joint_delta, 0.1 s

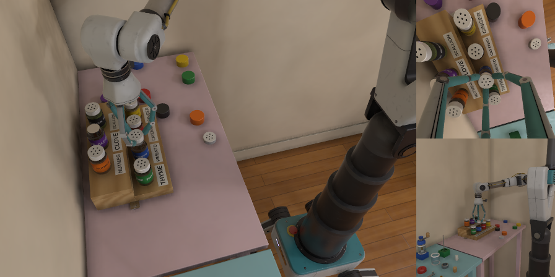R joints 83 42 -94 100 85 -82 -74, 591 -187 122, -2 2 -100, -67 74 2, 32, tips 0 -21 198, 20 11 199, -20 12 199. Torso joints 465. Base. Camera 528 386 796, -14 -60 -79, -98 22 0

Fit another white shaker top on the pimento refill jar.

R489498496496490510500485t500521493i468483486m531483487 B500500500
